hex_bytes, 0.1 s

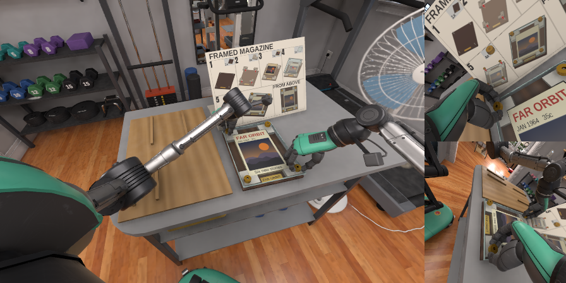R 245 459 312, 0 100 -1, -97 0 26, 14, tips 15 32 124, 23 60 125, 6 61 125, -10 40 62, -21 40 56. L 38 459 492, 0 100 0, 28 0 -96, 14, tips 16 -33 124, 24 -62 125, 6 -61 125, -10 -41 60, -21 -39 55. Base. Head 25 40. Camera 1301, -4 73 69, 100 5 0

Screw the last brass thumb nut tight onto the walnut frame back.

8067F780180880BA60FEA80580E7F98007F17FC8008008008017FF7E98008008007FD804800800807A60FFC8008008008008008008008008008017FA7EB800800800800800800800800
